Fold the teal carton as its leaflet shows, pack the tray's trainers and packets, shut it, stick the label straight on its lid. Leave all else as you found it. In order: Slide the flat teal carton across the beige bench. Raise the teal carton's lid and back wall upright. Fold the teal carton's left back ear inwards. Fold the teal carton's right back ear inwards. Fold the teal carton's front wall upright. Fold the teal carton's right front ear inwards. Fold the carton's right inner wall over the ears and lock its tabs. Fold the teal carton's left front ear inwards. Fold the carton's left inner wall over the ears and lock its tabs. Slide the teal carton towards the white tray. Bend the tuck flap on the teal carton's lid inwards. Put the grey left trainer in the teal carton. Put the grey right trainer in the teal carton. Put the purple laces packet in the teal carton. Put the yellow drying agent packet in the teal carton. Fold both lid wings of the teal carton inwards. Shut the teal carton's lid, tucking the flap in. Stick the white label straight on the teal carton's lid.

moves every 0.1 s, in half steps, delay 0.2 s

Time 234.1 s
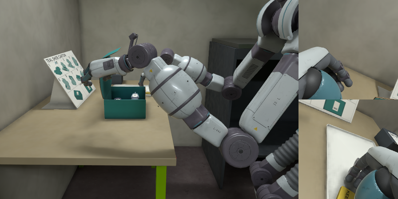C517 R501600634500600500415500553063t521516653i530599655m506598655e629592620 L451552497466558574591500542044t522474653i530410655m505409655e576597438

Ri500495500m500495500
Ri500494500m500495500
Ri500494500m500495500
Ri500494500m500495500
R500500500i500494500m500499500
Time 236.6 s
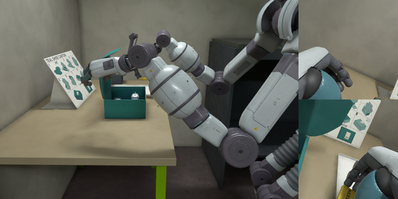C517 R491573613500600501406500535052t522516653i529588655m505588654e609584618 L450553497466558574591500542044t522474653i530410655m505409655e576597438

R452494404499466502500
R453496407500466500500t499512499i500492498
R453500412497470500500
R458512423497474500500
R466536449499482502500
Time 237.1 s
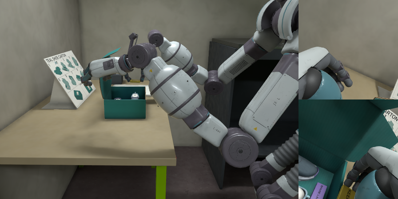C517 R479572589501600501400500506052t521515653i529587655m505588654e597581611 L451553498466558574591500542044t522474653i530410655m505409655e576597438

R477560478
R486574495499498502500
R490576503
R495568506
R498558506
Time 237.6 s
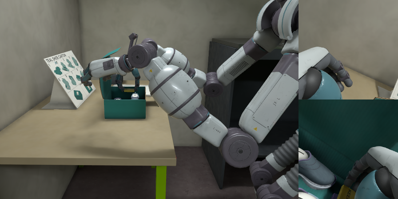C517 R473586582500600500400500498052t520515653i530587655m505588654e597584606 L451553498466558574591500542044t522474653i530410655m505409655e576597438

R501546506
R500532503t501509499i500495499m500496499
R502516501t500503500i500498500m500499500
Rt500499500i500501500m500501500
R500500500
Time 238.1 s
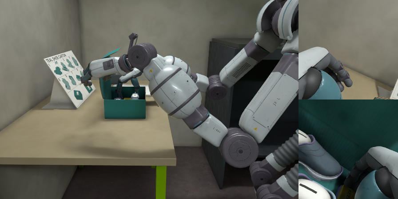C517 R472597583500600500400500498053t521515653i530588655m505588654e601587605 L451552498466558574591500542044t522474653i530410655m505409655e576597438

Ri500501500m500501500
Rt500499500i500501500m500501500
Rt500497500i500503500m500503500
Rt500494500i500509500m500509500
Rt501494500i500513500m500513500
